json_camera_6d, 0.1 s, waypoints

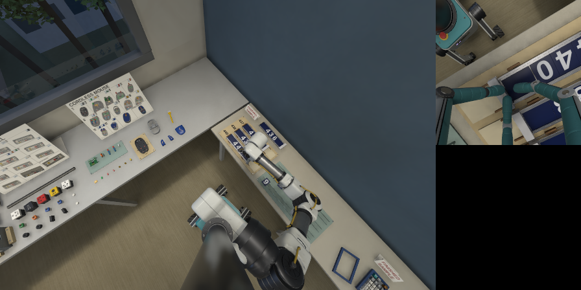R 208 87 1171, 0 37 93, 40 -85 34, 12, tips 0 -13 196, 14 8 198, -8 3 196. Base. Camera 1146, 0 -37 -93
{"arm": {"position": [0.208, 0.087, 1.171], "rotation": [-0.915, -0.375, 0.148, 0.404, -0.849, 0.340], "gripper": 0.012, "thumb": [0.000, -0.013, 0.196], "index": [0.014, 0.008, 0.198], "middle": [-0.008, 0.003, 0.196]}, "base": [0.000, 0.000, 0.000]}

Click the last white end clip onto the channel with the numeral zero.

{"arm": {"position": [0.209, 0.086, 1.167], "rotation": [-0.914, -0.378, 0.148, 0.406, -0.850, 0.336], "gripper": 0.042, "thumb": [0.000, -0.031, 0.202], "index": [0.019, 0.011, 0.200], "middle": [-0.026, 0.015, 0.200]}, "base": [0.000, 0.000, 0.000]}
